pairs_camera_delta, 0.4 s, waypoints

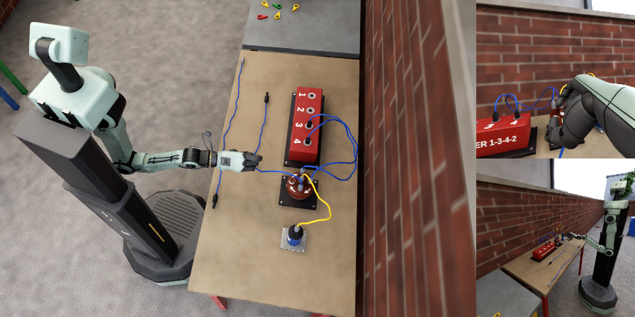R 76 -9 1492, 81 -5 58, 58 22 -78, 15, tips 22 33 129, 23 80 131, 8 52 90, -14 48 80. Base. Camera 2345, -6 -48 -88

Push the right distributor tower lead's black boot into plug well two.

position x=-33 y=-135 z=+90 rotation rx=-16.5 ry=-12.4 rz=+2.5 grip=+1 thumb thumb_x=+0 thumb_y=+0 thumb_z=+0 index index_x=+0 index_y=+1 index_z=+0 middle middle_x=+0 middle_y=+0 middle_z=+0 ring ring_x=+0 ring_y=+0 ring_z=+0 | base forward=+0 left=+0 turn_left=+0.0
